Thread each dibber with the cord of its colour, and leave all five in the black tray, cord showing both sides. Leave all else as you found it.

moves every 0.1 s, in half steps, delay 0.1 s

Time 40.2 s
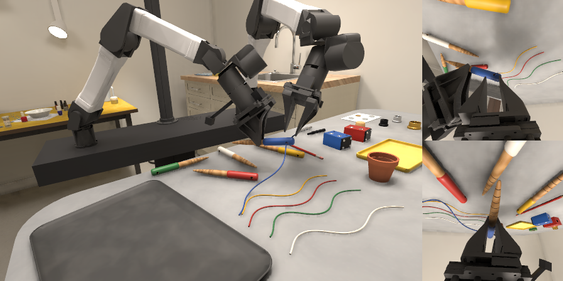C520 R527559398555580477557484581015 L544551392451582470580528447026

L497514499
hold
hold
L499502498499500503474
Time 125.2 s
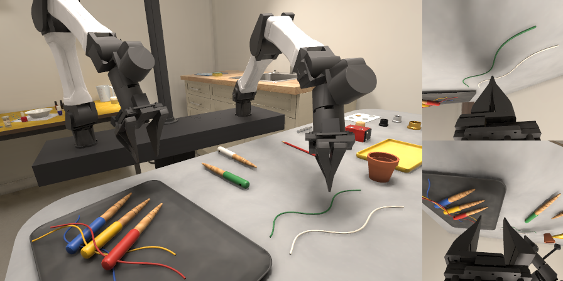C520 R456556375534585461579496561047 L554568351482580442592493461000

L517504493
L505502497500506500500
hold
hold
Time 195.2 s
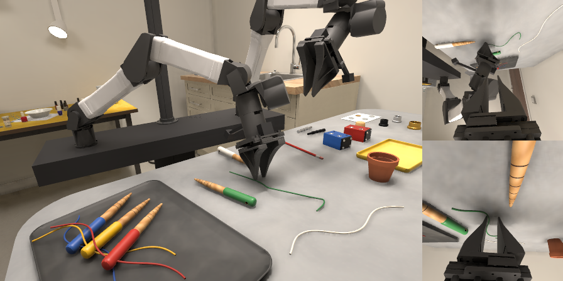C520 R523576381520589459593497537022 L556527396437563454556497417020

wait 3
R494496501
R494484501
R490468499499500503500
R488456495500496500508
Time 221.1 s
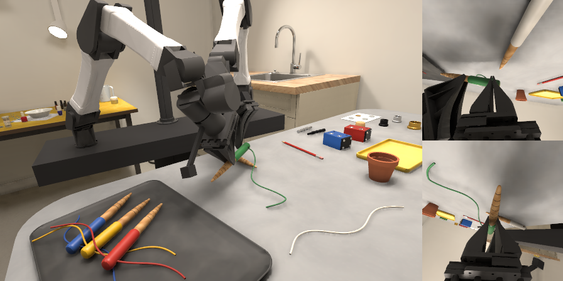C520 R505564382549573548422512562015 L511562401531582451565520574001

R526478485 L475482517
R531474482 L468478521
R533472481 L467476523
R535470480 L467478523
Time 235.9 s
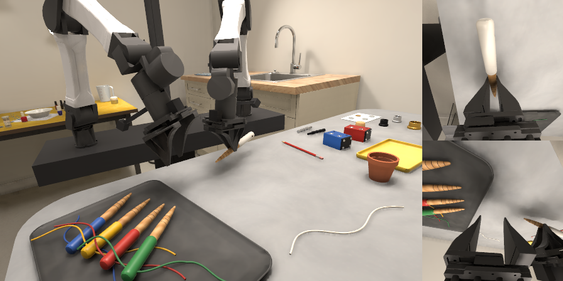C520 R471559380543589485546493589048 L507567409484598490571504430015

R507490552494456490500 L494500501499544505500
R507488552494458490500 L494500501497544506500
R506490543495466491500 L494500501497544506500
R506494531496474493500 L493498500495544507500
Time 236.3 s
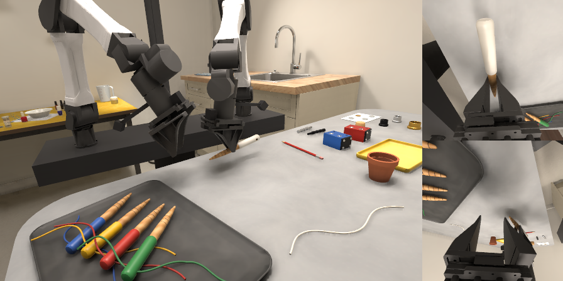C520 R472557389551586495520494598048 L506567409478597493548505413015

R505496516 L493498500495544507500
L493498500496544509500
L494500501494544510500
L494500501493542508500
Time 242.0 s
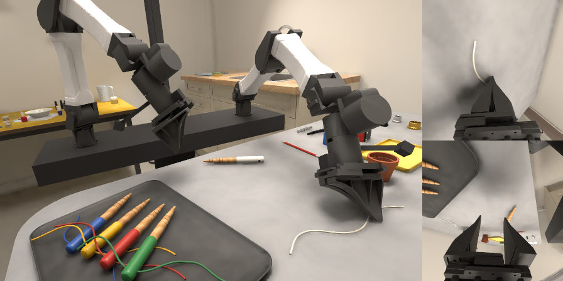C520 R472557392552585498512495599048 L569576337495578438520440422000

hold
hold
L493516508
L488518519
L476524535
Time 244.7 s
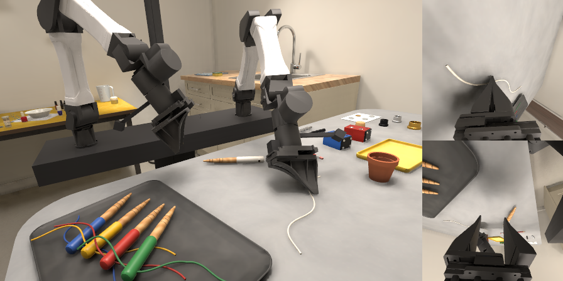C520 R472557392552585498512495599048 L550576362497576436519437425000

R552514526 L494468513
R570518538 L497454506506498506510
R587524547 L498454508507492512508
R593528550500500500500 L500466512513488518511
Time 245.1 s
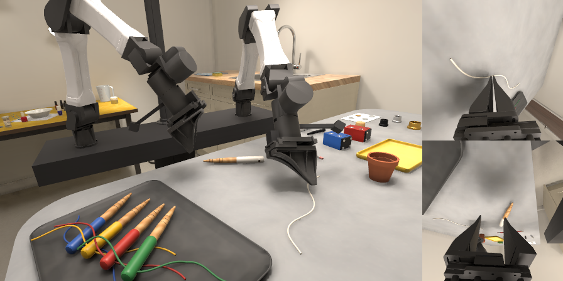C520 R482559398553585499511495599048 L549570364496579439522441422009

R593530550 L501482518517484525500
R586528550 L505490520520480527509
R568522537 L506494522520478527500
R547516526 L506500522523478528503
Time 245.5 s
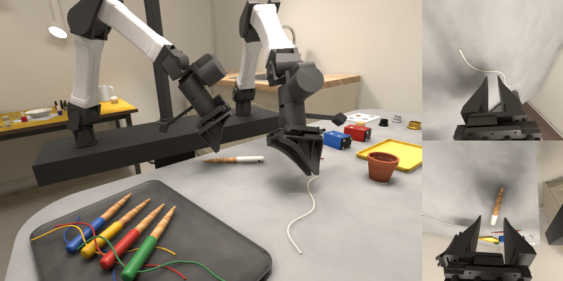C520 R499565407553585499510495599048 L550567367490584447538454420021

R526508513 L504502523523478528500
L503500521521478529500
L503498521521478529500
L503500521521478529500
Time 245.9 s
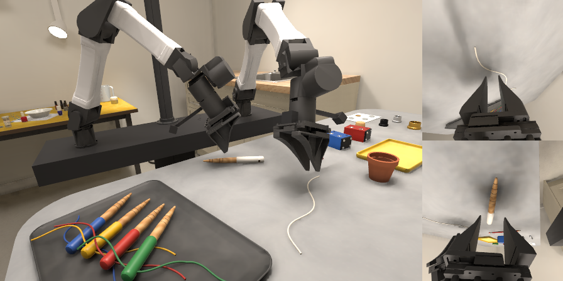C520 R503566409553585499510495599048 L551566371481588456555473421024

L503500521523478528500
L502500520522478526500
L502500515517482522500
L502500511512488516500
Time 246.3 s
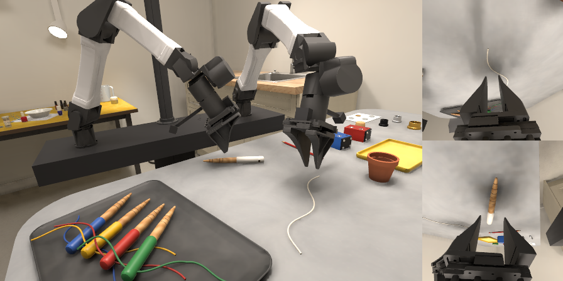C520 R503566409553585499510495599048 L552566374472590465568493427024

L501502506506494510500
L499502503
hold
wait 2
R508508498 L495510499502496503500
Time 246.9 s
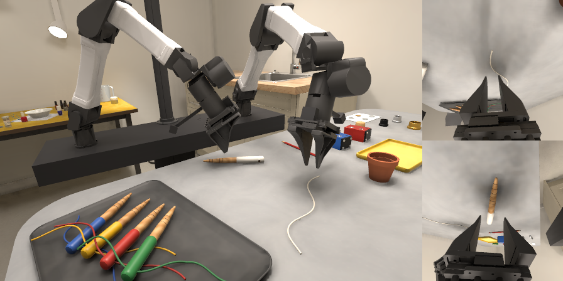C520 R503566409553585499510495599048 L552566375469589467571499430024

R514518496 L491522496502492503500
R522528494499504498500 L490532494502490503500
R526534492 L487538494502488503500
R521538492 L490540494
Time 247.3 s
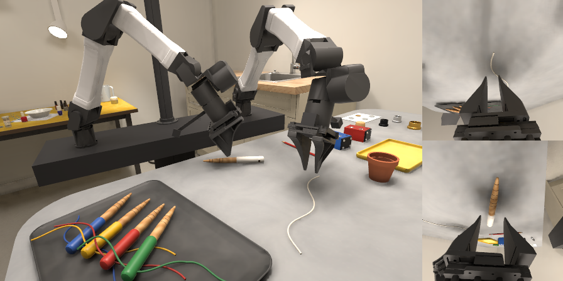C520 R505570409553585499511495599048 L551570374468589467574501433024

R512536497 L494538497
R508528498 L499532498
R505522497 L500524500
hold
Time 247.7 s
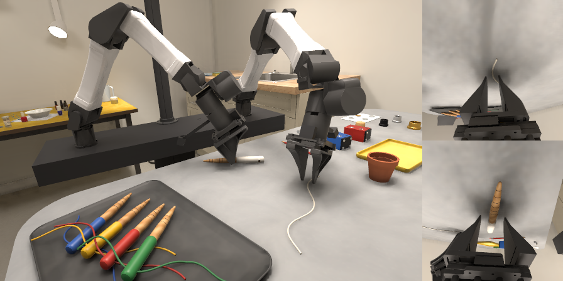C520 R508575408553585499511495599048 L550576374468589467576502435024

hold
L500510500
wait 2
R501502497498502501460 L500510500500498500484
R501502497498502501460
R501502497500502500460 L500512500
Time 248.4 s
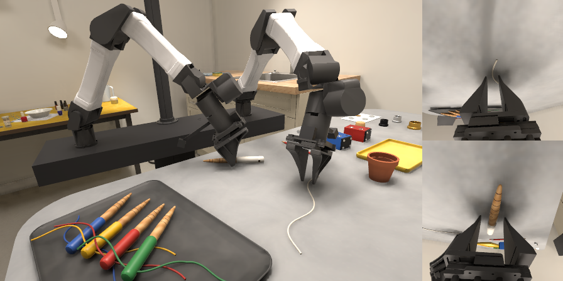C520 R508576408553585498511495599042 L550576374468589466576502435024

R500502500500502500481
L499512503503500501500
hold
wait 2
L498510504503500501497
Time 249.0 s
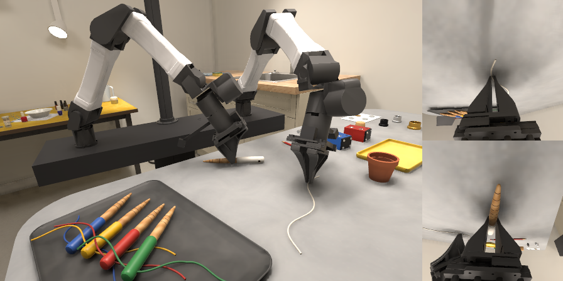C520 R508576408553585498512495599015 L550576373469589466576502435006

hold
hold
L498512504
hold
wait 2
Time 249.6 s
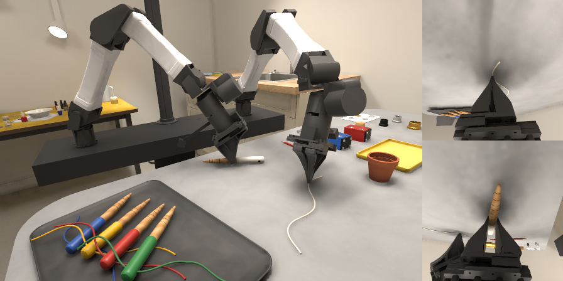C520 R508576408553585498512495599015 L550576373469589466576502435000

hold
R500496500 L498504504
R500486500 L498496504
R497472499 L496480505
R499456498 L496464505
R500448500 L499450503
R500446500 L500446500
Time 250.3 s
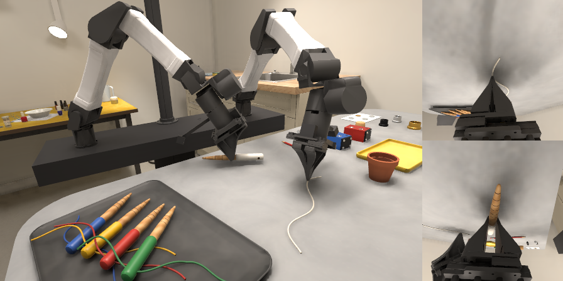C520 R507572408553585498512495599015 L550573374469589467576503435000

R500456500 L500456500
R502468499 L500468500
hold
R502490499 L500490500
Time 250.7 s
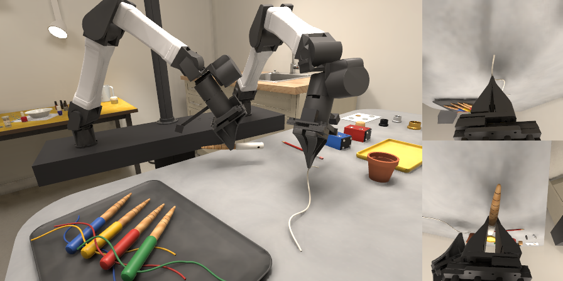C520 R507565408553585498512495599015 L550566374469589467576503435000

hold
hold
hold
hold
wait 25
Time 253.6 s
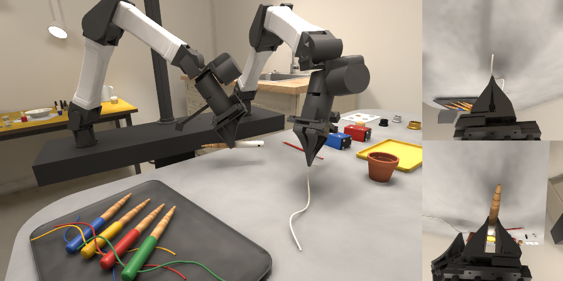C520 R508564408553585498512495599015 L550565374469589467576503435000

hold
hold
hold
hold
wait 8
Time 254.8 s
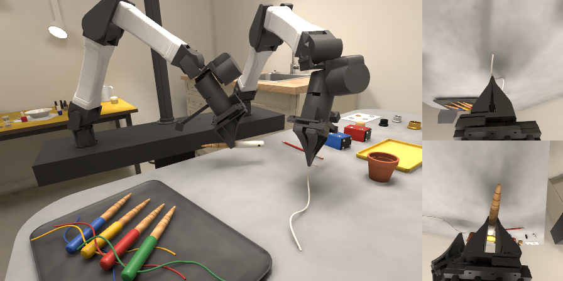C520 R508564408553585498512495599015 L550565374469589467576503435000

hold
hold
hold
hold
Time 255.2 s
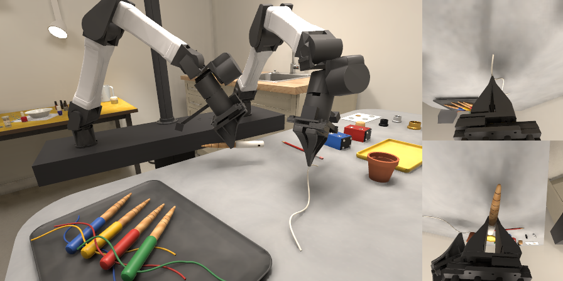C520 R508564408553585498512495599015 L550565374469589467576503435000

hold
hold
hold
hold
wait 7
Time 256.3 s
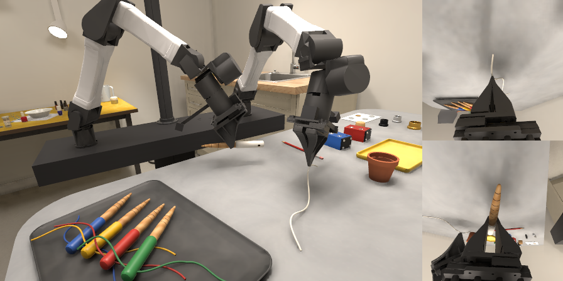C520 R508564408553585498512495599015 L550565374469589467576503435000

hold
hold
hold
hold
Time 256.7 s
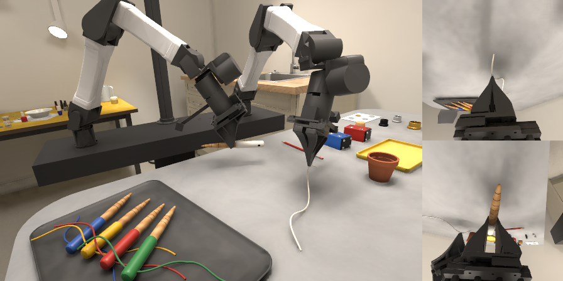C520 R508564408553585498512495599015 L550565374469589467576503435000

hold
hold
hold
hold
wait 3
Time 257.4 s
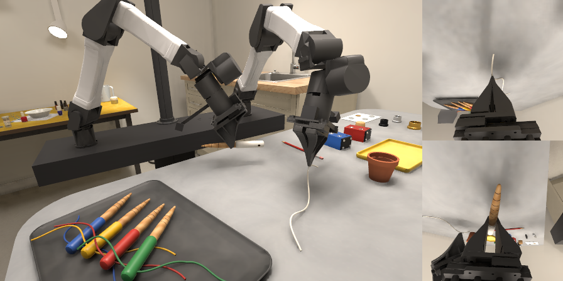C520 R508564408553585498512495599015 L550565374469589467576503435000

hold
hold
hold
hold
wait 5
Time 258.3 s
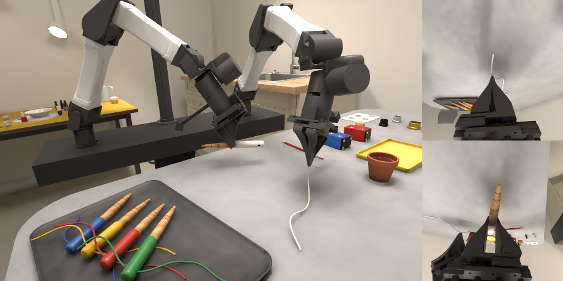C520 R508564408553585498512495599015 L550565374469589467576503435000

hold
hold
hold
hold
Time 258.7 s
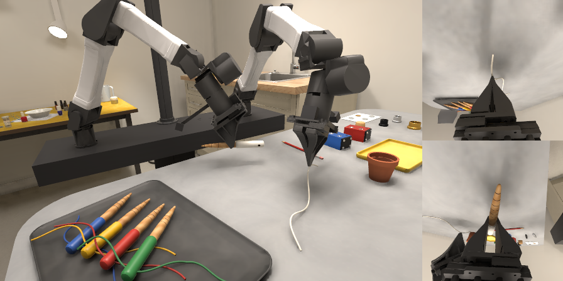C520 R508564408553585498512495599015 L550565374469589467576503435000

hold
hold
hold
hold
hold
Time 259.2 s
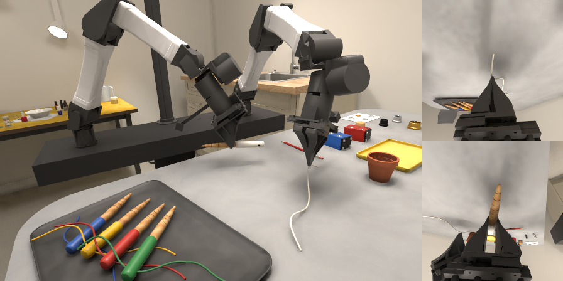C520 R508564408553585498512495599015 L550565374469589467576503435000

hold
hold
hold
hold
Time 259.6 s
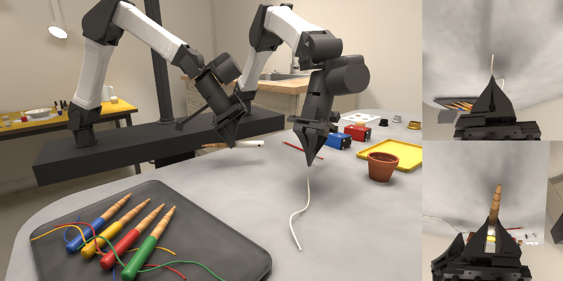C520 R508564408553585498512495599015 L550565374469589467576503435000

hold
R504490495502500499500 L495496503503496501500
R513484490503498498500 L492494507506490503500
R525472483510492497500 L488492511512482505500
R534466476512488497500 L483490514518476508500
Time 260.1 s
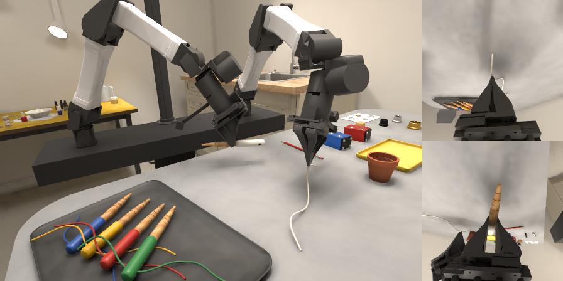C520 R509562408553584499511494599015 L549565374469589467577504437000

R539462471514486496500 L478492517521472509500
R540464473514488496500 L478494522524470509500
R531470478512490497500 L476494523525468511500
R521478484510492497500 L476492523525468511500
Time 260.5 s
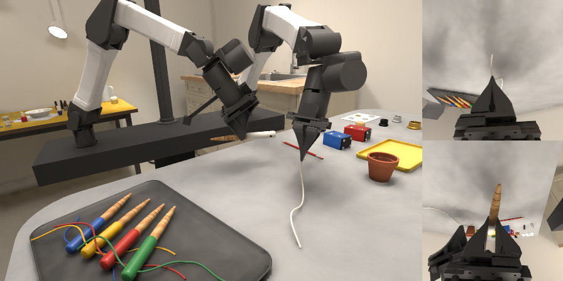C520 R516556403555583510504486599015 L546563377469591473586515451000

R511488491 L476492523524468509500
L475492524524468509500
L475492521524470509500
L477494520524472509500
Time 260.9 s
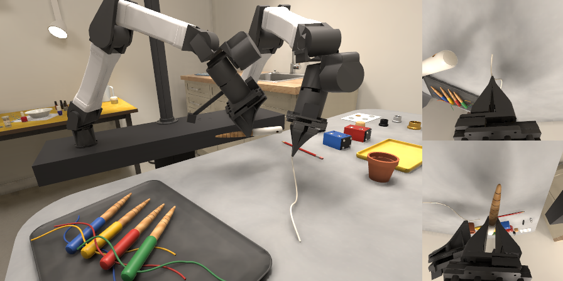C520 R518553400556581514501482598015 L541561381467592480592527473000

L482494517518478508500
L489496513513484506500
L492498507
L495500503504496502500
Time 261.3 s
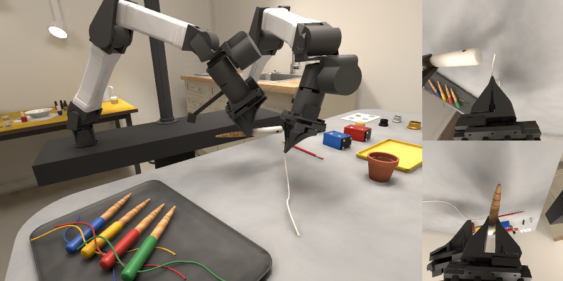C520 R518553400556581514501482598015 L538560384465593486594533490000

hold
hold
hold
hold
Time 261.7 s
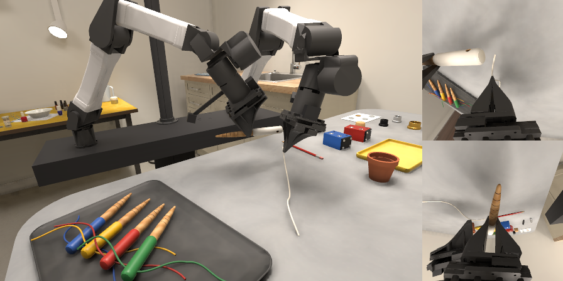C520 R518553400556581514501482598015 L538560384465593486594534491000

hold
hold
hold
hold
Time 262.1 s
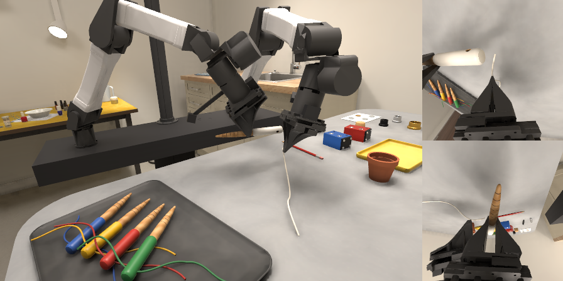C520 R518553400556581514501482598015 L538560384465593486594534491000

hold
hold
hold
hold
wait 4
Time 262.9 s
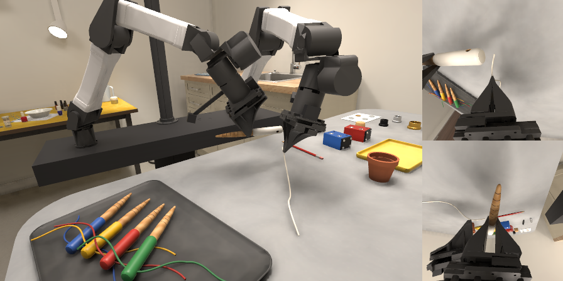C520 R518553400556581514501482598015 L538560384465593486594534491000

hold
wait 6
R503508505494502501500
R508514509487506501500
R510522510479512500500
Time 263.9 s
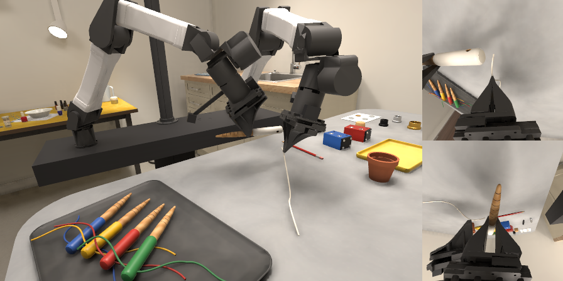C520 R519553401556582514501483599015 L538560384465593486594534491000

R510526510475514501500
R510532510472516500500
R510534510472516500500
R510534510472518500500
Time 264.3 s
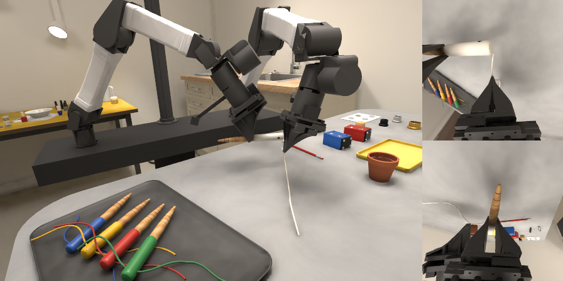C520 R520558403555583497509498600015 L538560384465593486594534491000

R513534511472518500500
R509530508475516501500
R507524505480512502500
R506512499488508500500
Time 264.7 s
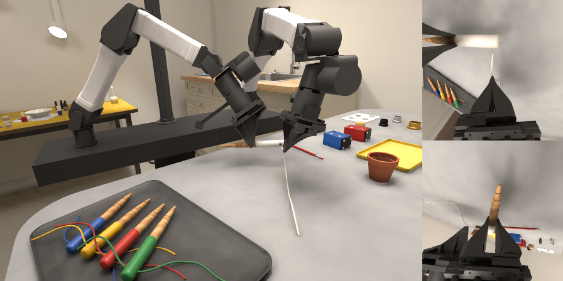C520 R522564404553581477519515597015 L538560384465593486594534491000

R505502493495504499500
R505494493
hold
R502498496
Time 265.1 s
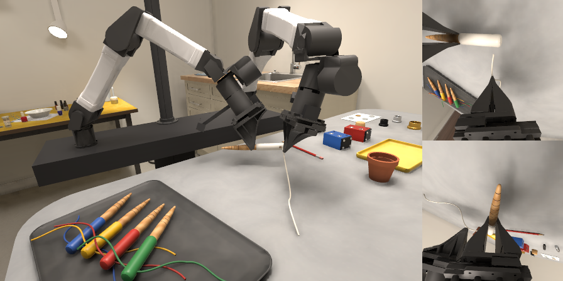C520 R522566404552581471522520596015 L538560384465593486594534491000

R502498496
hold
hold
hold
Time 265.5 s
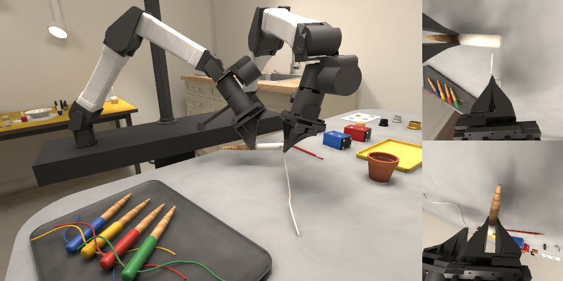C520 R522566404552580471522520596015 L538560384465593486594534491000

hold
hold
hold
hold
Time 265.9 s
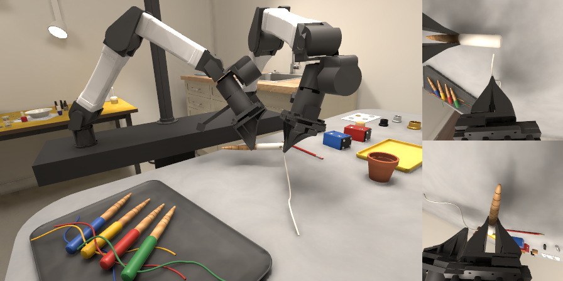C520 R522566404552580471522520596015 L538560384465593486594534491000

hold
hold
hold
hold
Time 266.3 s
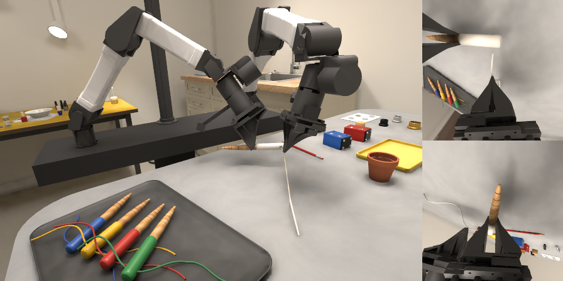C520 R522566404552580471522520596015 L538560384465593486594534491000

hold
hold
hold
hold
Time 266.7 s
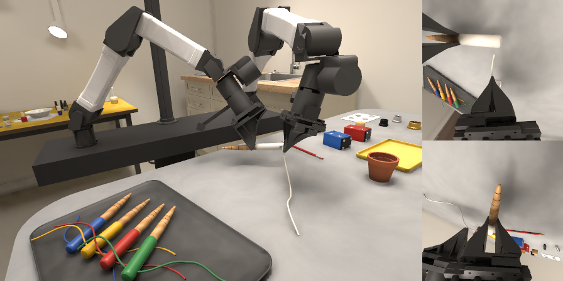C520 R522566404552580471522520596015 L538560384465593486594534491000

hold
hold
hold
R501498490
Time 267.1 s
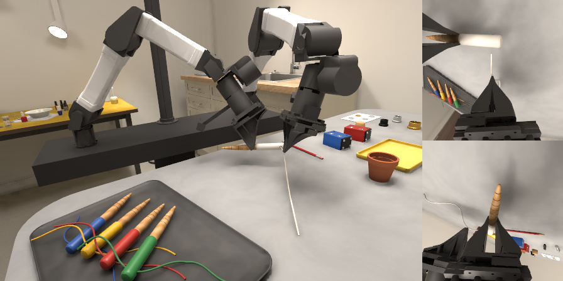C520 R522566404552580471522520596015 L538560384465593486594534491000

R502500483
R501500486498500501500
hold
hold
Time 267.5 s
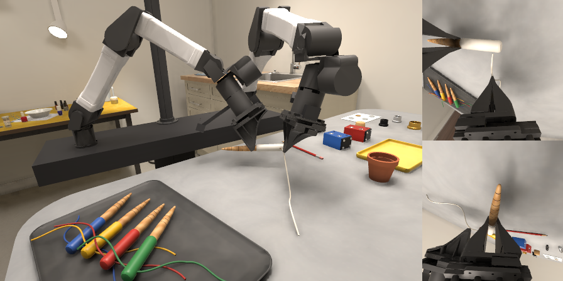C520 R522566402552580471522520595015 L538560384465593486594534491000

hold
hold
hold
hold
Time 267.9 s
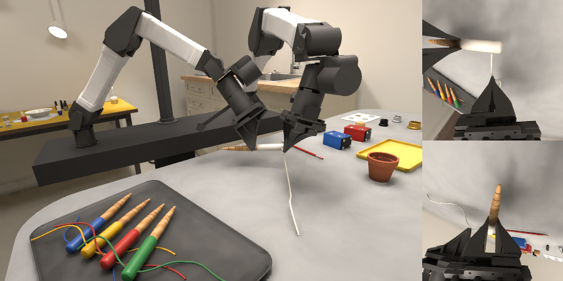C520 R522565402552580471522520595015 L538560384465593486594534491000

hold
hold
hold
hold
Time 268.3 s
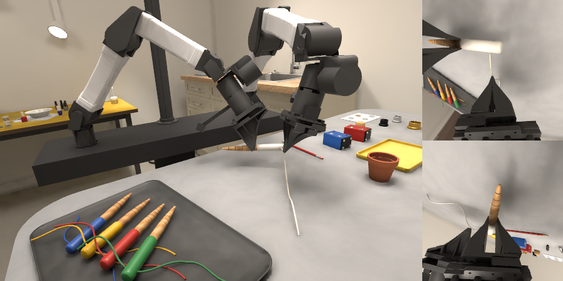C520 R522565402552580471522520595015 L538560384465593486594534491000

hold
hold
hold
hold
